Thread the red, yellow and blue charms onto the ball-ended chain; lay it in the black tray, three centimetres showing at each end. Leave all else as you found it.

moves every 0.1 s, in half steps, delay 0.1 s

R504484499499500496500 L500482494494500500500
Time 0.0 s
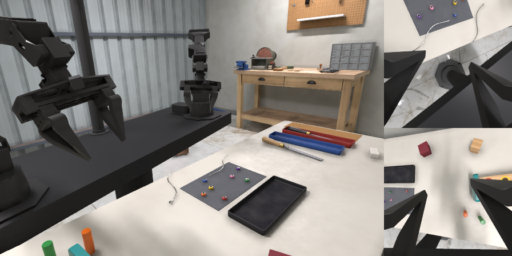C518 R466536337553582478447511416066 L507555460497588452401491490066

R506488503504508493500 L500478486493488507500
R511494509516522491500 L502474473492470518500
R515502516533542485500 L503472462492442535500
R519510523547558483500 L506474451494418549500
R519516529560572482500 L509476445494398561500
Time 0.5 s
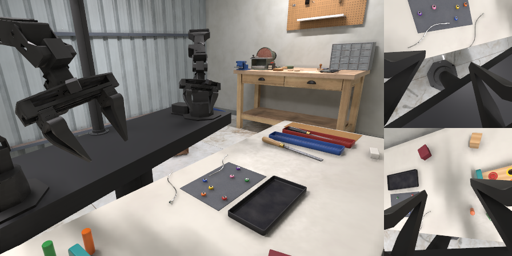C518 R466536338553582479439519423066 L507554458496587451404483477066

R520518533567582481500 L510478441495386568500
R522522535573588481500 L510480435495380573500
R523524539575590484500 L509478428495378576500
R524528540575592487500 L511480424493378578500
R524530543577592491500 L512480420493378580500
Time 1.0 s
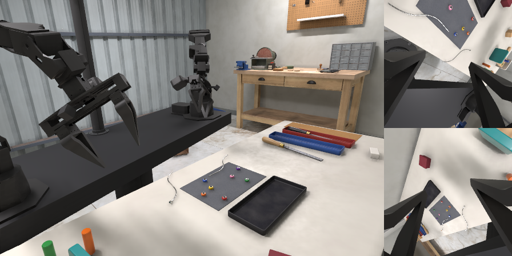C518 R470541343553584488415552493066 L508554447495585448475449418066

R525532547577594494500 L512482417493380580500
R527532549578594495500 L514484413493380583500
R525534550578594498500 L514486410493380583500
R524534552578594501500 L515488408495382585500
R524534554576596505500 L518490409493382586500
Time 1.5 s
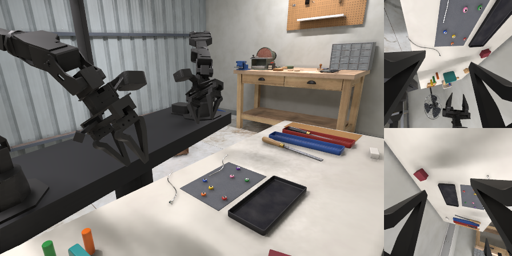C518 R474549352550586500440535572066 L509555432494583444571464439066

R524534557578596509500 L521492409495384588500
R522536559576596514500 L523494410493384589500
R518536557575596515460 L521496411494386590460
R517536556573598519500 L521496414494386590500
R515536557573598522500 L519498419496388592500
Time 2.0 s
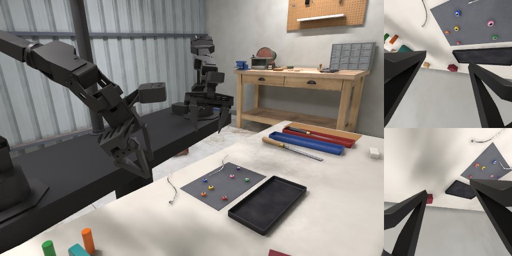C518 R478556361547587511496489599064 L511559418493579440599515507064

R512536557571598523500 L519500424494388593500
R511534556570598528500 L521500428496390595500
R510530554568600529500 L520500434496390595500
R508528553567600533500 L520498437496392597500
R508526550565600535500 L520496440496392597500
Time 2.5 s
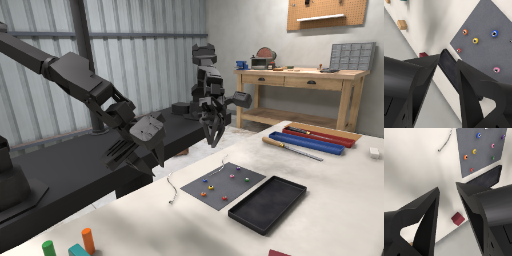C518 R480565371543587524569451554026 L514565404492576435527564572026

R508526547563600537500 L521496444497394599500
R509524544560600537500 L520494448498396598500
R506520541558598539500 L520492454498398598500
R505518537554594537500 L517490459499402595500
R503514533551588537500 L515488466497408590500
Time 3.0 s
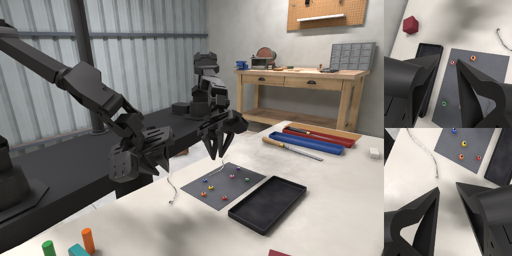C518 R481570379539586532591468474026 L516571395491572432432546557026

R503512530541574532500 L515486469498424576500
R504508524533558526500 L516482474495440559500
R502504520522538518500 L515478478495460538500
L515472483492478521500
L510468488
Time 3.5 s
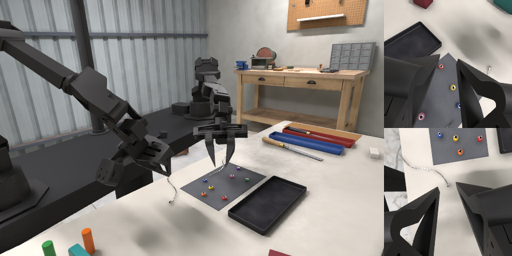C518 R481573383537586536573497431026 L517574391491571430402505518026

hold
R503494509501500499494
R503502509 L507462493
R504514510500498497500 L503456494493500498500
R505538511 L503452494
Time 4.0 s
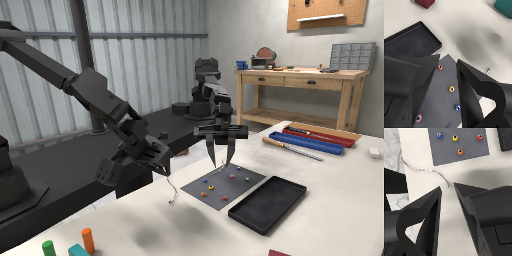C518 R481574384537585536571499430020 L518574391491570429401504516026

R508562514499498499500
R509580516500500500500
R511588517
R509580516
R505566511
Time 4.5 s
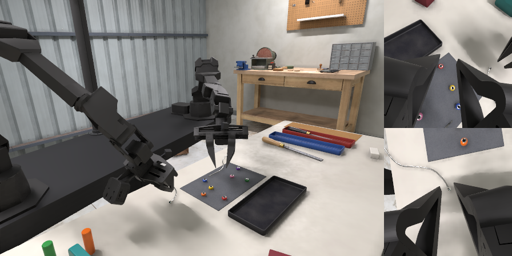C518 R482588385537586536572499430020 L518575392491571430401504516026

R503544509
R503528506
hold
R501504504
R501498504
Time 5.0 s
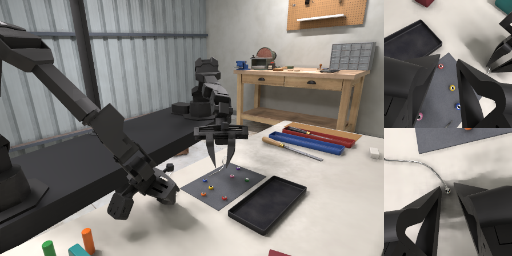C518 R483596386537586536571499430020 L518575392491571430401504516026

R501498504500500500500
R501498504500500500480
hold
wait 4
R506482500499502496500
R508466500497502494500
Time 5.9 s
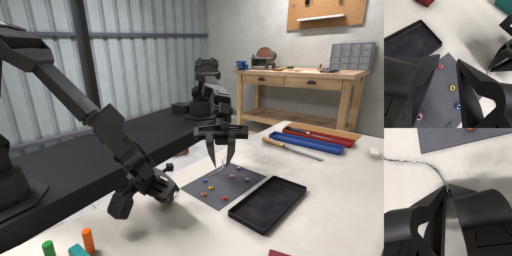C518 R482596387536586537572499430006 L518575392491571430401504516026

R507450507 L502450493
R505434517499500493500
R503418530502500493500
R502408542
R503388555503500492500 L502450493
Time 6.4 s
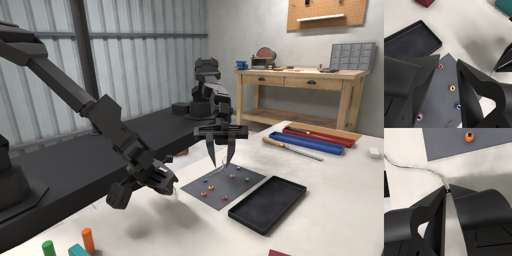C518 R482590388537586536570499429006 L518575391491571430401504516026

R508368567503500489500
R508350575503500486500
R506340577503502486500
R505338569505502485500
R505342558505504485500
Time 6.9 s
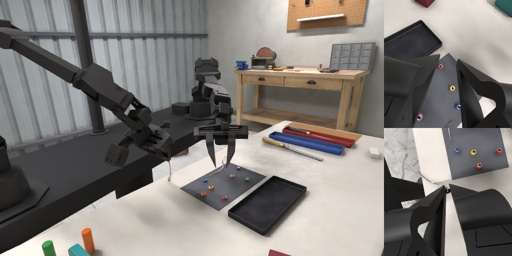C518 R481569401539584537568501427006 L518575391491571430401504516026

R510346540505504485500
R513350526505506485500 L503456494
R518360508505506485500 L509484497494498503500
R520370492505506485500 L517516501497498503500
R519386485505506485500 L520534498496498504500
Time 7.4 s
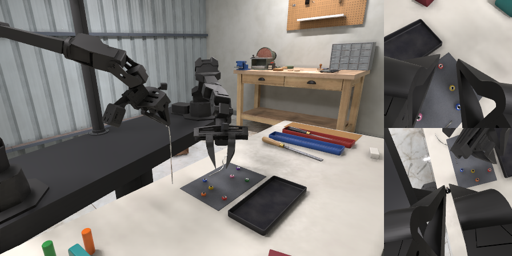C518 R482546407544581538565500424006 L517576392491571430401503516026

R516398479506506486500 L523544492
R513416476505506487500 L516532485494498503500
R512430481 L509510480491498503500
R509444486503504489500 L504486477
L503470480
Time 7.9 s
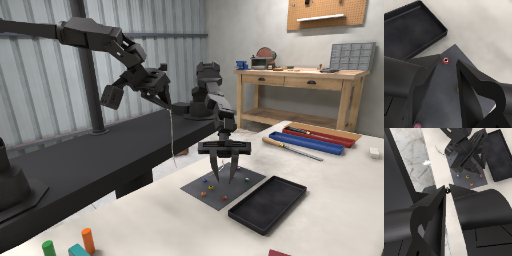C518 R484535404547579539564500423006 L519587391490571430401501516026

hold
hold
hold
hold
hold
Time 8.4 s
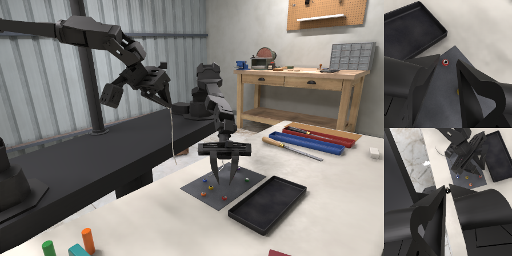C518 R484535404547579539563500423006 L519587391490570430401501515026

hold
hold
hold
hold
hold
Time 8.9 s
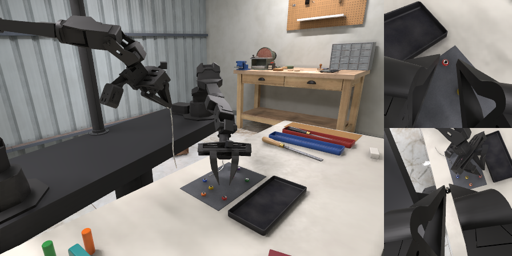C518 R484535404547579539563500423006 L519587391490570430401501515026

hold
hold
hold
hold
hold
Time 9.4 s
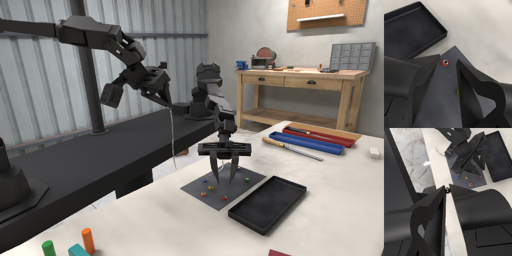C518 R484535404547579539563500423006 L519587391490570430401501515026

hold
hold
hold
hold
hold
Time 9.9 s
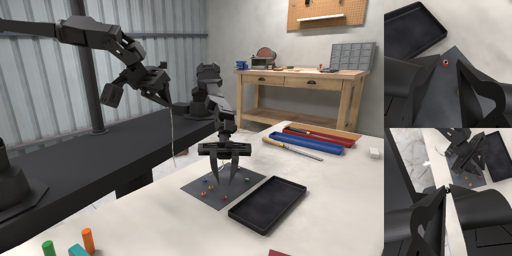C518 R484535404547579539563500423006 L519587391490570430401501515026

hold
R503470500502502493500 L503474486
R501476501 L501482483492502497500
R500476503500500494500 L498494477
L495502474490502498500
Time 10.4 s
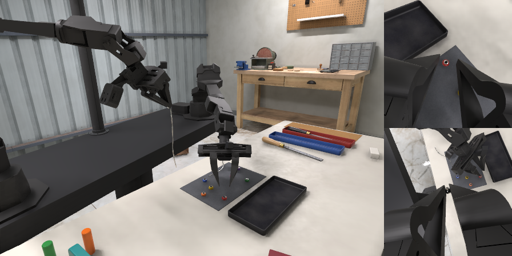C518 R484535404548579539563500422006 L519588390490570430401501516026

L494506476
L495504480
L495496483
L498486483
hold
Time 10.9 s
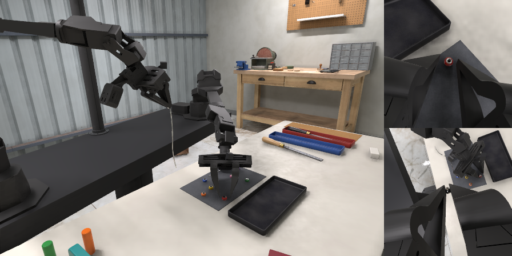C518 R484535404547579539563500423006 L520596388490570429401501516026

L498470486
hold
L499468487493500498474
hold
hold
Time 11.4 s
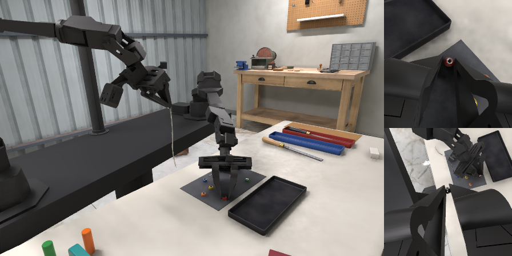C518 R484535404547579539563500423006 L520596388490570429401502516013

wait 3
L498442489492502500500
L495420489490504498500
L482406498490510498500
L461396512487520498500
L433400531487532498500
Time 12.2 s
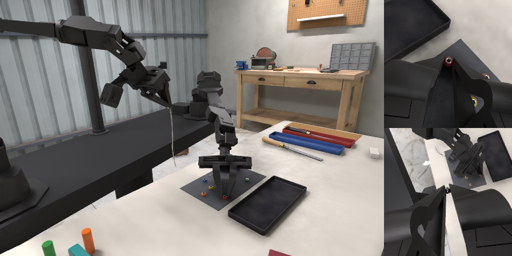C518 R484535404547579539563500423006 L519596389489570430402502518013

L407414550487544501500
L388428562489550502500
L379434567490554504500
L385432564491550505500
L395432555491544505500
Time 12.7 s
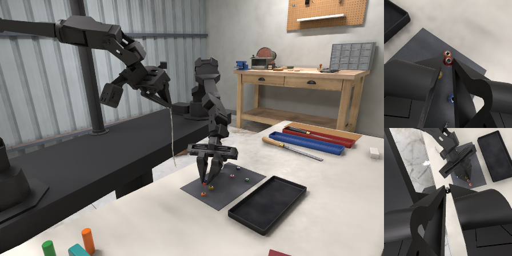C518 R484535404547579539563500423006 L504591400470570435411504545013

L420428534490534504500
L442428514489522502500
L466432499
hold
hold
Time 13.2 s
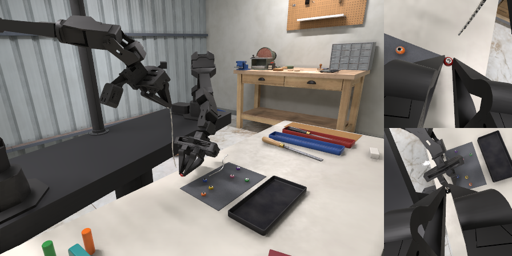C518 R484535404547579539563500423006 L490588408455569443423502564013

hold
L493458487490506495500
L493472484488512490500
L491474478485522481500
L487478477481530474500
L482478475480534470500
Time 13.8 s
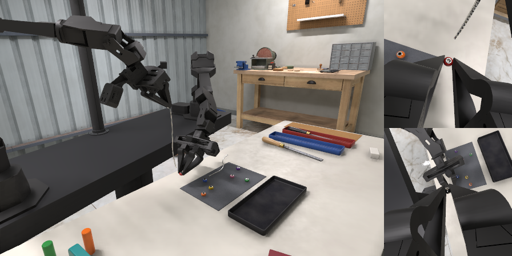C518 R484535404547579539563500423006 L489587408455569444427507568013

L482474475480536470500
L482472475481530474500
L486468480484524480500
L491450481485514487500
L495430483486506494500
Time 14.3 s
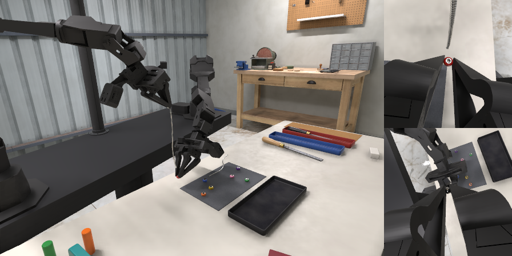C518 R484535404547579539563500423006 L487588405456573447445525580013

L496428484
L498428486
hold
hold
L496422481484500501500
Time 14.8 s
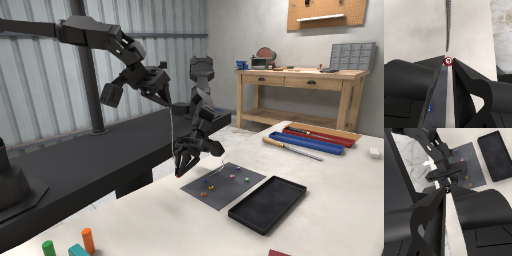C518 R484535404547579539563500423006 L487587405457574448448527581013

L496418481481500504500
L495414480480500505500
L493414481480500505500
L498422486486500502500
L500428492
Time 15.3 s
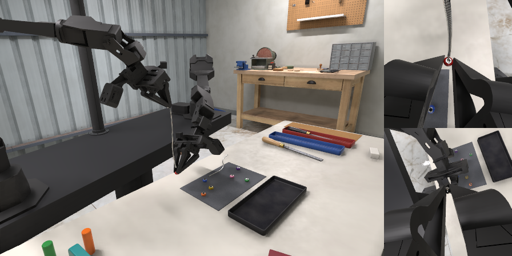C518 R484535404547579539563500423006 L487584404456571445448529580013

L502428493
L502426493
L502428493492500500500
L503430494
L504430493490500498500
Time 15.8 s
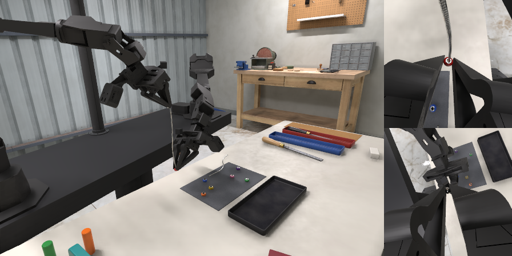C518 R484535404547579539563500423006 L487581404455570445448530580013

L505426490
L503422489
L500422489487500501500
L497420491487502501500
L496414490486502502500
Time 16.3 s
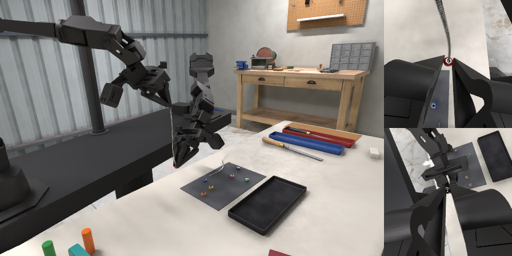C518 R484535404547579539563500423006 L487579405456571446449530581013

L497410491
L499410490484500501500
L500416492
hold
hold
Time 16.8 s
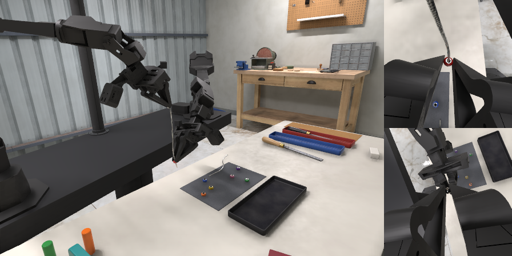C518 R484535404547579539563500423006 L486575405455570445449531581013

hold
L500422492491496505500
L499400490493490510500
L498366489498480518500
L495334489501472524500
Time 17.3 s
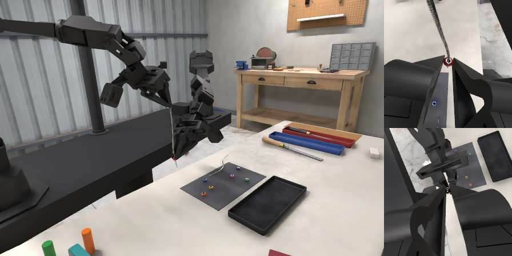C518 R484535404547579539563500423006 L486572405454570445446527580013

L492312491505468528500
L490310495506468530500
L489336497506474524500
L489372497507480519500
L489400500
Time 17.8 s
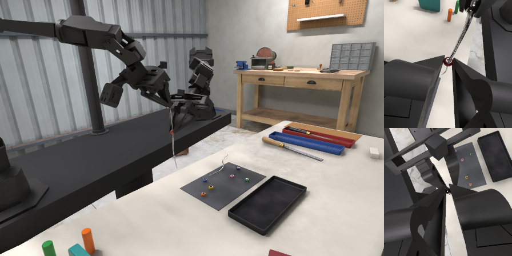C518 R484535404547579539563500423006 L486551404454568443426506567013

R501478501502500493520 L490424498
L492448500496500501500
hold
R501478501
R499478499
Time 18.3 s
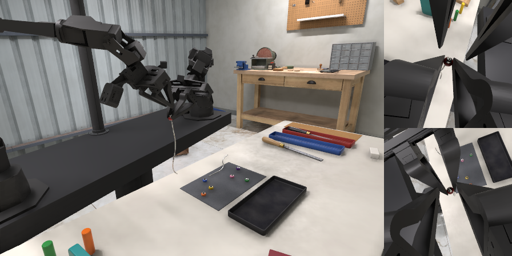C518 R484534404548579539563500423026 L486543404454569444424502565013

R489478488502502496500
R480480475 L493466498
R474484461 L503454506490498501500
R476496454500504494500 L512440513489496502500
R498530460 L520430525
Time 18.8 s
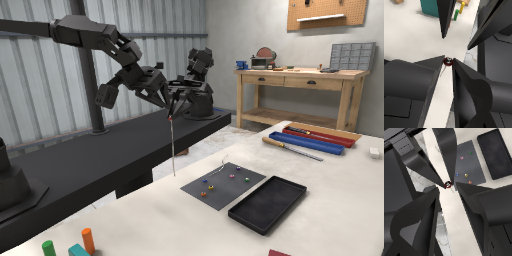C518 R482535401547579539563501422026 L486544404454569444424502564013

R523564475500504497500 L527414532486494502500
R555588492502504496500 L533416535
R579606502502502496500 L531426536487492501500
R589614507500502494500 L529432536487492501500
R593618511500502494500 L527432535489492502500
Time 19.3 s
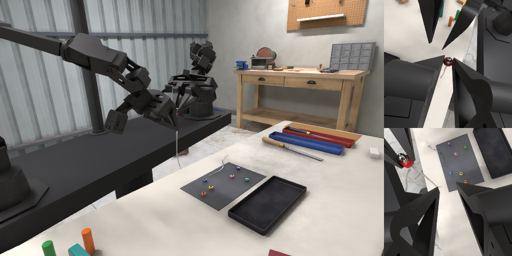C518 R488551397549579538562500421026 L490540410455568442422502562013

R596614514500504494500 L525434532
R597608516 L522438526490494501500
R589598515 L518442519
R576584516499502493500
R557560517
